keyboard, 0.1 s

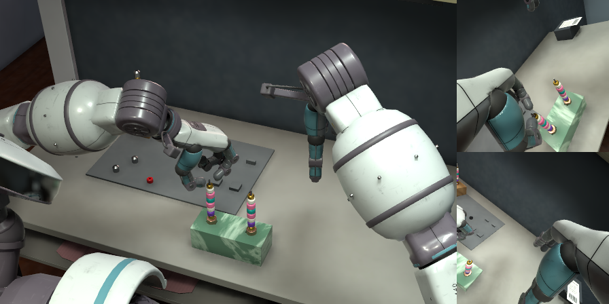R 151 765 992, 0 100 0, 26 0 96, 119, tips 21 -14 152, 30 130 154, 6 130 155. L -64 907 1069, 1 100 1, -82 2 -57, 8, tips 24 -38 133, 26 -78 135, 9 -54 92. Base. Camera 1071, -2 61 79, 100 3 0

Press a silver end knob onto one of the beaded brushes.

L> a6 r3 w10
